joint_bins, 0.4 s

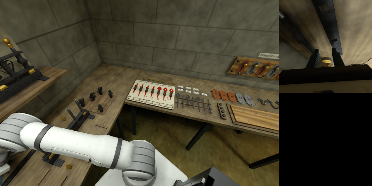R joints -36 65 68 52 40 69, 596 525 40, -6 58 -81, -95 -28 -13, 34. Torso joints 539. Base. Camera -21 90 774, 48 -53 -70, -74 -67 0

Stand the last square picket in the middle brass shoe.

128 130 124 126 129 130 80 128 128 128 128
